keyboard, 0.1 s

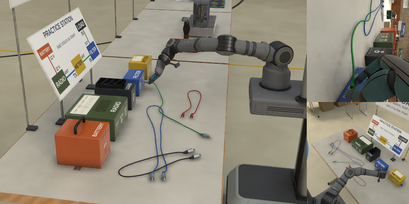R -11 781 1999, -61 79 8, -12 0 -99, 0, tips 13 30 104, 14 47 105, 5 37 62. Base. Camera 821, 0 41 91, 100 -1 0

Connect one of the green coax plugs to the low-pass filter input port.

> a1 middle 0 0 -1
